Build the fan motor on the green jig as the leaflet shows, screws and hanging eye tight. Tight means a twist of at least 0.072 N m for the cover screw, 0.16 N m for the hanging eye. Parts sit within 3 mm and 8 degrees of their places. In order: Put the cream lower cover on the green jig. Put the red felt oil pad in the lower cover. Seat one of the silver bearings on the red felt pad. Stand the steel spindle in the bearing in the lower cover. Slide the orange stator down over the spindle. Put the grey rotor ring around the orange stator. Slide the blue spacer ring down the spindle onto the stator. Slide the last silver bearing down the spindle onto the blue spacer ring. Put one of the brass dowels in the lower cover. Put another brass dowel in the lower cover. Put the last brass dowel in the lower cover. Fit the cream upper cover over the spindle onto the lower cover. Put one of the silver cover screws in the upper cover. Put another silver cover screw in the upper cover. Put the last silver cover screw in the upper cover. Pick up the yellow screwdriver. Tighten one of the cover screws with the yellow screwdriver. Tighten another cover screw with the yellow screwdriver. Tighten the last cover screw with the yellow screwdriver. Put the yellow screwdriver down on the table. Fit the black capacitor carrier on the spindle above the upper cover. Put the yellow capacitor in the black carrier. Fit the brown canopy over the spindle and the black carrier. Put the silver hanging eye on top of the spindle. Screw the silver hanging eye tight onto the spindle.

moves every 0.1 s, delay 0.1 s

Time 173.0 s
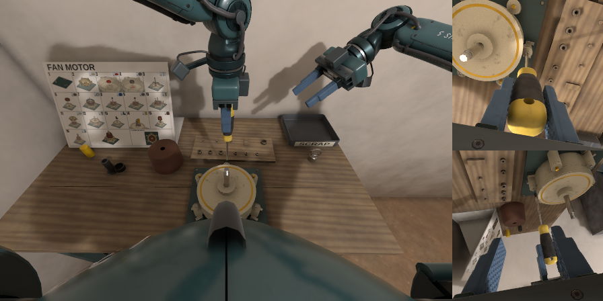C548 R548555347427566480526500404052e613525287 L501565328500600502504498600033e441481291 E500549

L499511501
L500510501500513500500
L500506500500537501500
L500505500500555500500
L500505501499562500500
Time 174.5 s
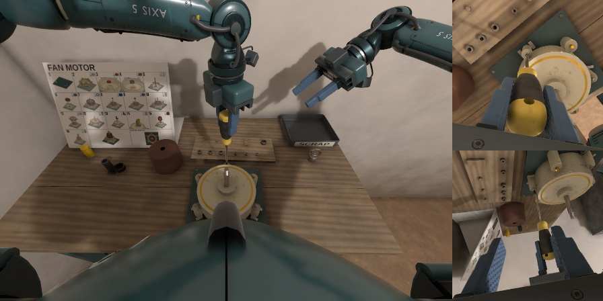C548 R548556347427566480526500404052e613525287 L502567328501600502540501408032e430501304 E500549

L496507498498562502500
L496507498498562503500e499513505
L496507498498563503500e500511504
L495507498498563503500e500511504
L495507499498562503500e499512504
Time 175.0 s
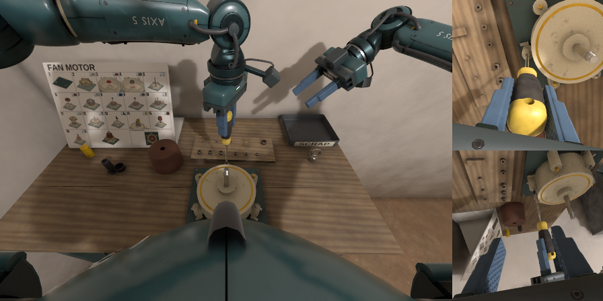C548 R548555347427566480526500404052e613525288 L502567328501600503434503425032e428507306 E500549

L495507499498562503500e500512504
L495507500499562504500e501511504
L495507500499563504500e501512504
L495507500499550504500e501509503
L495507500499525504500
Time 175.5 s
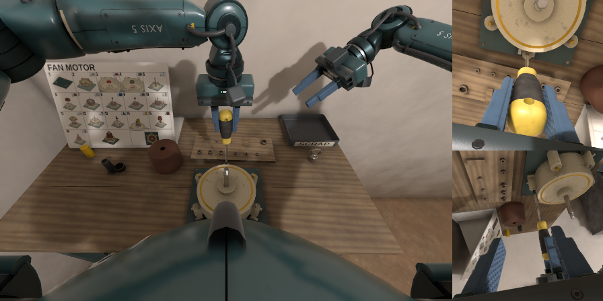C548 R548555347427566480526500404052e613525288 L502567328502600503402501520032e427512307 E500549

hold
hold
L496500500499495504500
L496494500499487504500
L497492500499468503500
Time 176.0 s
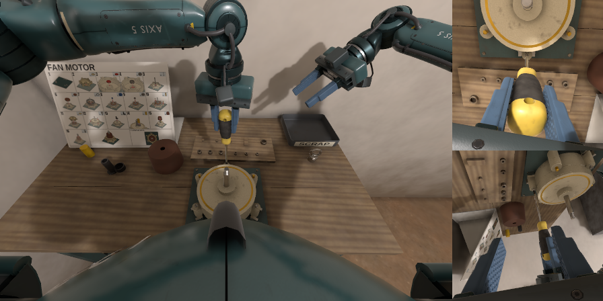C548 R548555347427566480526500404052e613525287 L501566328501600502402500518032e427511307 E500549

L499495499500451503500
L501498499501442501500
L502500500501440500500e502488496
L502500500501440500500
L501500500501439500500
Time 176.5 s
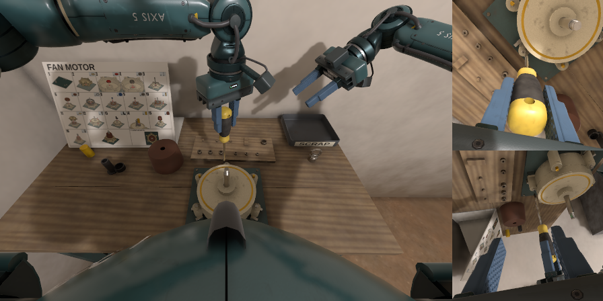C548 R548555347427566480526500404052e613525287 L501565327498600501432499427032e429506305 E500549

L501499500501439500500
L501499501501439500500
L501500501501439500500e504486495
L501500501501439500500
L501499501501440500500
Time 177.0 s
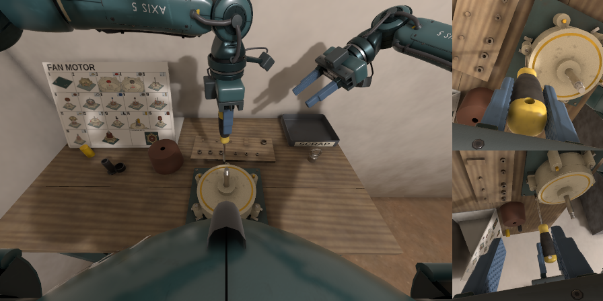C548 R548555347427566480526500404052e613525287 L502565328499600501535501406032e431500303 E500549

L501499501500440500500
L500499501500440500500e505485492
L500500501501439500500
L500500501501440500500
L500499501500439500500
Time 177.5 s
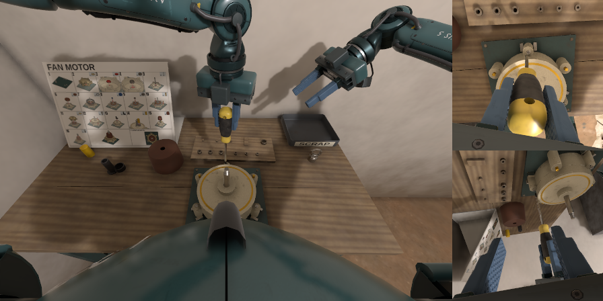C548 R548555347427566480526500404052e613525287 L502565328500600501599500489032e433492299 E500549

L499499501500440500500
L499499500500440500500e510482489
L499500499500439500500
L500499500500439501500
L499500500500439501500
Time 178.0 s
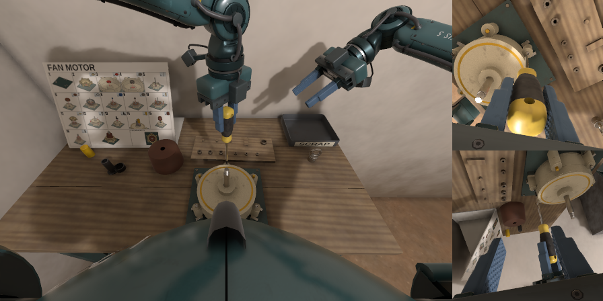C548 R548555347427566480526500404052e613525287 L501565329500600501564499577032e437486295 E500549

L500499500500444500500
L500499499500465500500
L500500499500486500500
hold
hold
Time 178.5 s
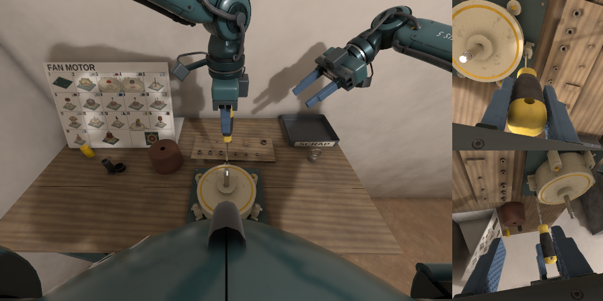C548 R548556347427566480526500404052e613525287 L501565328500600502503498600032e442480290 E500549

L499500501
L499501501
L499506501
L500510501500504500500
L500508501500525500500
L501504501500547500500
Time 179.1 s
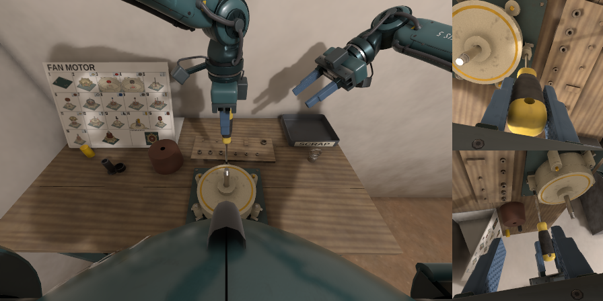C548 R548555347427566480526500404052e613525287 L501568329500600502510498599032e441482292 E500549

L501503501500559500500
L500503501500562500500
L500504500499562500500
L500504500499562500500e492517511
L500504499499562500500e494515509
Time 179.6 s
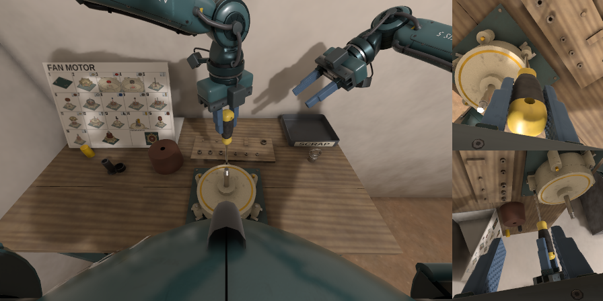C548 R548556347427566480526500404052e613525287 L502567329500600502587499549032e436489297 E500549

L500504498499563501500
L500504498499563501500
L499504498498562501500
L498504498498562501500
L498504497499562502500e497514507
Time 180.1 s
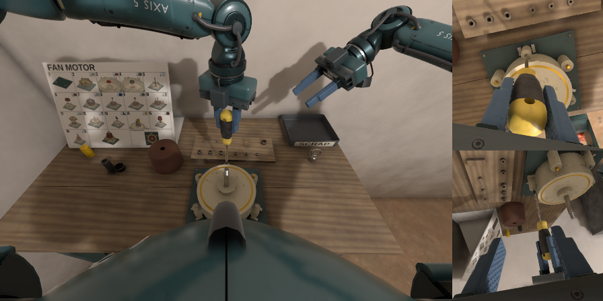C548 R548555347427566480526500404052e613525287 L503567329501600501576500435032e432499303 E500549

L497504497499563502500e498512506
L497505498498563502500e498513505
L496505498498562502500e498514505
L496505498499562502500e498513505
L495505498499562502500e498512505
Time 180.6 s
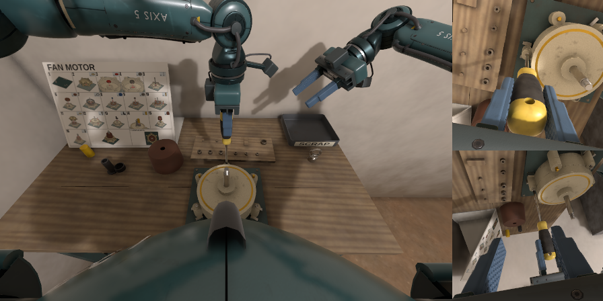C548 R548555347427566480526500404052e613525287 L503567328501600502484502401032e430503304 E500549

L495505499499562503500
L495505499499562503500
L495505500499563503500
L494505500499562503500e500510503
L495505501499558503500e501506502
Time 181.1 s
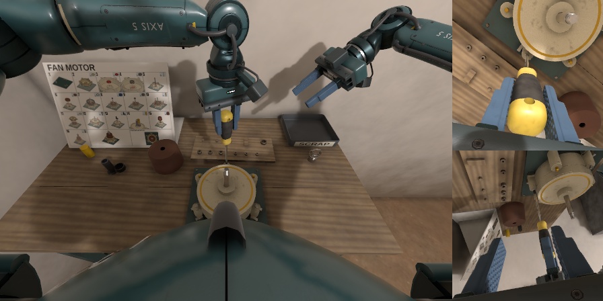C548 R548555347427566480526500404052e613525287 L502567328501600502402502483032e427511307 E500549

L495505501499537504500e502505502
hold
hold
L496505500500500503500
hold
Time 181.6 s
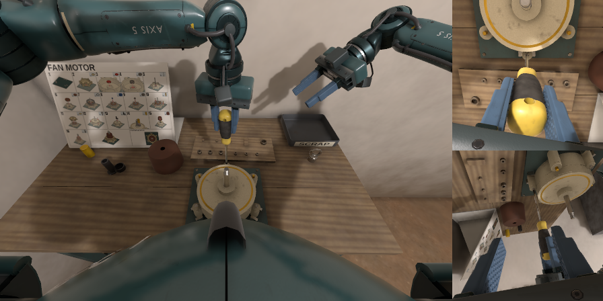C548 R548555347427566480526500404052e613525287 L502567328502600502403501526032e427512307 E500549

hold
L497498500500495504500
L497492500500487504500
L497491500500468503500
L501494499500450501500
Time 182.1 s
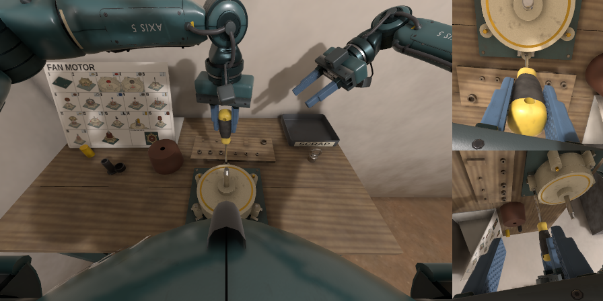C548 R548556347427566480526500404052e613525287 L501566328500600502402499518032e427511306 E500549

L502499499501442500500e504488497
L502500500501440500500
L502499500501440500500
L502499500500439500500
L502500501500440500500e505487495
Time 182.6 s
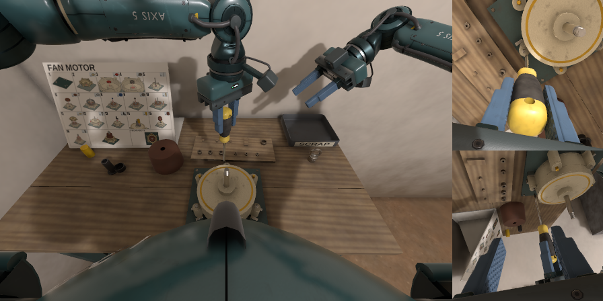C548 R548556347427566480526500404052e613525287 L502565328498600501441500420032e430505305 E500549

L502500502501440500500
L501499501501439500500
L501499501501440500500
L500499502501440500500
L500500502500440500500e505486493
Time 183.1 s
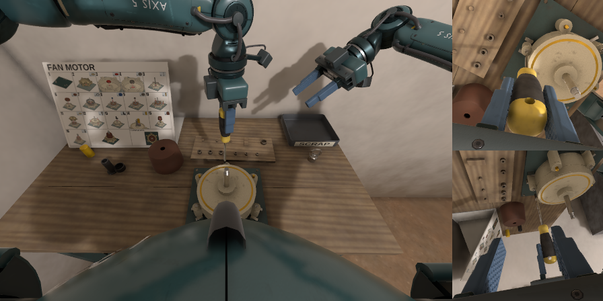C548 R548555347427566480526500404052e613525287 L502565328499600501544501410032e432498302 E500549

L500500501500439500500
L500499501501439500500
L499499501501440501500
L499500501500440500500
L499500501500439500500
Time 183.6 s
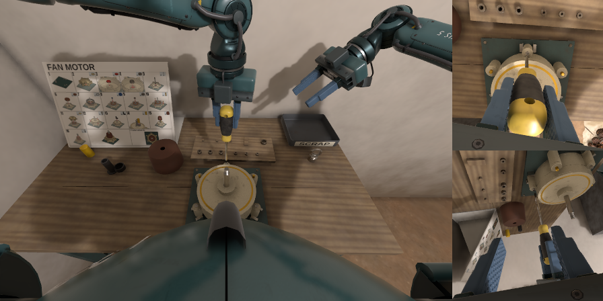C548 R548555347427566480526500404052e613524287 L502564329500600501600500499032e435490298 E500549

L499499500500439500500e510482488
L499499499500440500500
L499499499500440500500
L499500499500440500500
L499499499500444500500
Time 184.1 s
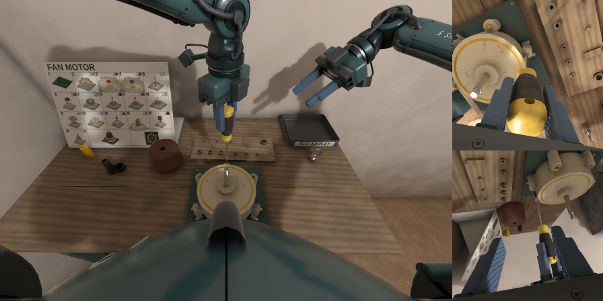C548 R548555347427566480526500404052e613524287 L501565329500600501555499584032e439483293 E500549

L500499499500464500500
L500500500500486500500
hold
hold
L499501499
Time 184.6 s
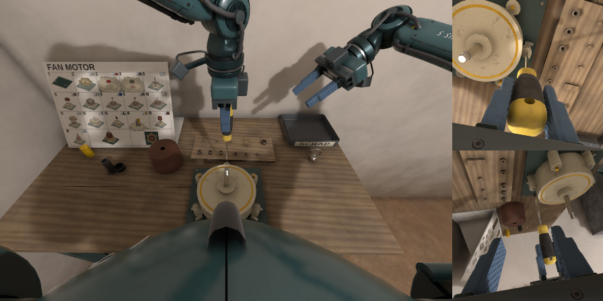C548 R548555347427566480526500404052e613525287 L501565329500600502503498600032e443479289 E500549

L499503499
L499508500
L499511500500504500500
L500508501500525501500
L500504501500548501500
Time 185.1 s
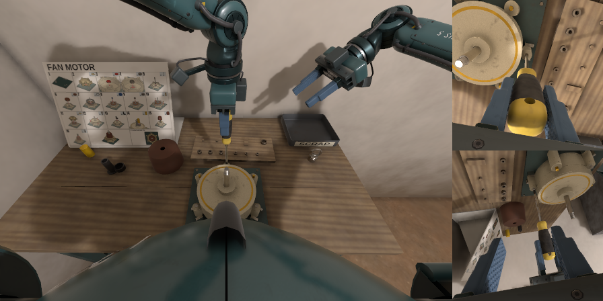C548 R548555347427566480526500404052e613525288 L500568329500600502518498598032e442481291 E500549

L500503501500559501500
L500503501500562500500
L500504500499562501500e490516512
L500504500499562501500e492516511
L500504499500563501500e492516511
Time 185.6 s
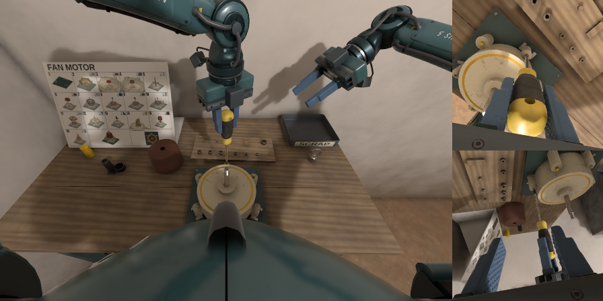C548 R548555347427566480526500404052e613525287 L501568329501600502592499540032e436488296 E500549

L499504498499563501500e491518510
L498504498499562501500e493517509
L498504498499562501500
L498504498499563502500
L497505498499563502500
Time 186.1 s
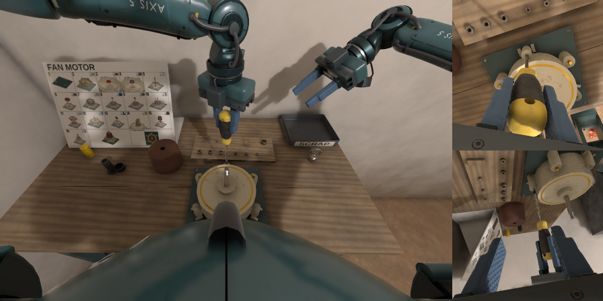C548 R548555347427566480526500404052e613525287 L502567329502600502576500435032e432496301 E500549

L496505498499562502500e495515507
L496505498499562501500e496513506
L496505499499563502500e498514506
L496505499498563502500e499515506
L496505499498562502500e500515506
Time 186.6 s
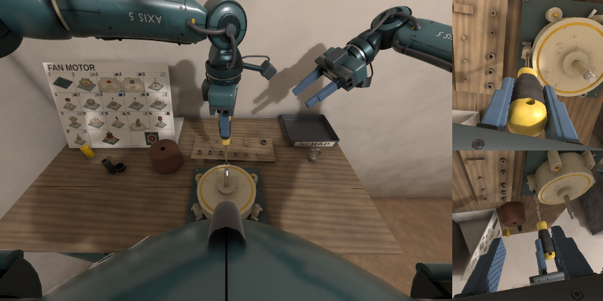C548 R548556347427566480526500404052e613525287 L502567328502600501463502407032e428504305 E500549

L496505499498562503500e501513505
L496505500498563503500e503513505
L496505500498563503500e503512505
L496505500498562503500e504511505
L496505500499558504500
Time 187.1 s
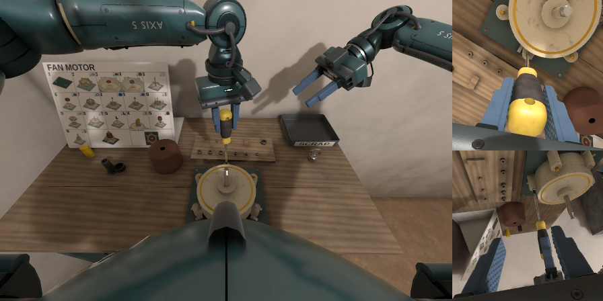C548 R548555347427566480526500404052e613525287 L502567329502600500400502493032e427511307 E500549

L496505500499538504500
hold
hold
hold
L500498501499496504500
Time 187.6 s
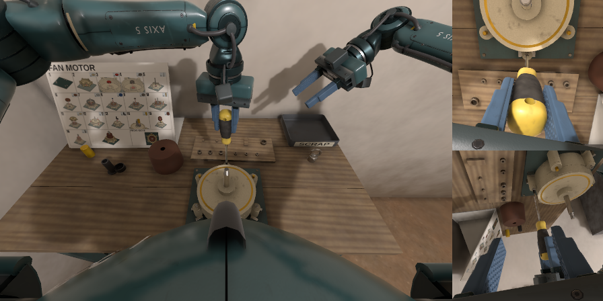C548 R548556347427566480526500404052e613525287 L502567329501600500403501526032e428512307 E500549

L504493502500487504500
L505492502500468503500
L503495502501451501500
L501498502501442500500e500489496
L500499502501440500500
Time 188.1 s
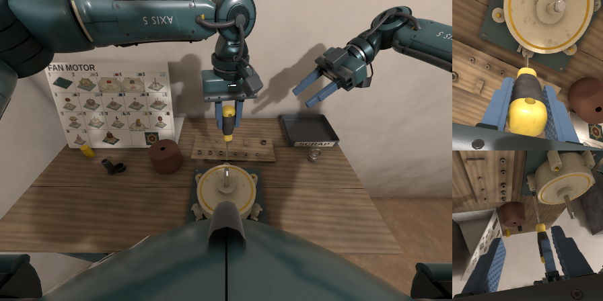C548 R548556347427566480526500404052e613525287 L503565330499600499407499463032e431508306 E500549

L500499502501439500500
L500500502501439500500
L499500502501440500500e500487495
L498500502501440500500
L498499501501440500500
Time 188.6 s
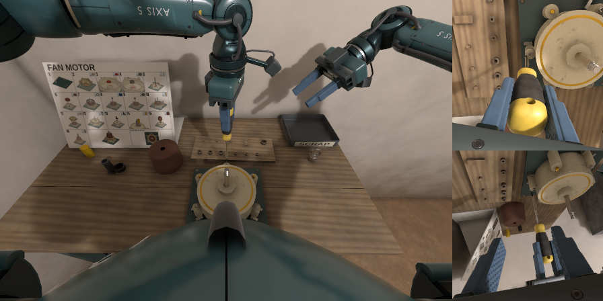C548 R548556347427566480526500404052e613525287 L503565331501600501492501400032e431502304 E500549

L498499501500440500500e501486493
L498499501500440500500
L498499500501440500500
L498500499501439500500
L498500498501439500500e506482490
